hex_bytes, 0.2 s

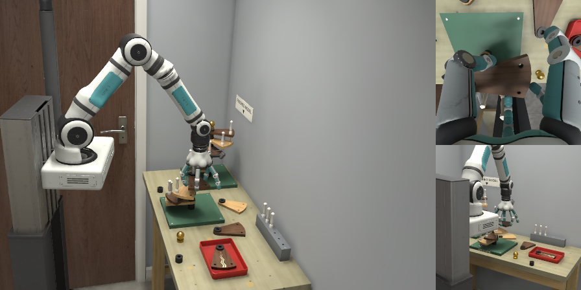R -26 847 1630, 0 100 0, -61 0 -79, 82, tips 0 -46 146, 89 -29 145, 30 42 146, -29 40 146, -90 -29 145. Base. Camera 1017, 3 38 92, 100 -7 0

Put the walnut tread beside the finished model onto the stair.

8008008008008008006848007AF8008897D37B281B8268007DB8358017767D77AC800800800
